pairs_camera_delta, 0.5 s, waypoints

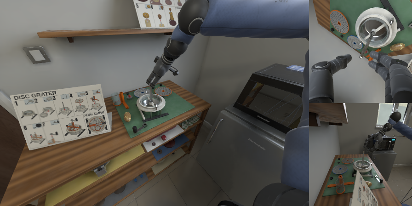R -2 -149 627, -33 27 91, -48 78 -41, 49, tips 0 -36 177, 15 35 178, -15 35 178. Base. Camera 545, 0 -80 -61

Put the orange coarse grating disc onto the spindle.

position x=+44 y=+9 z=+99 rotation rx=-9.3 ry=-5.6 rz=-31.5 grip=+52 thumb thumb_x=+0 thumb_y=-26 thumb_z=+0 index index_x=+0 index_y=+26 index_z=+0 middle middle_x=+0 middle_y=+27 middle_z=+0 | base forward=+0 left=+0 turn_left=+0.0
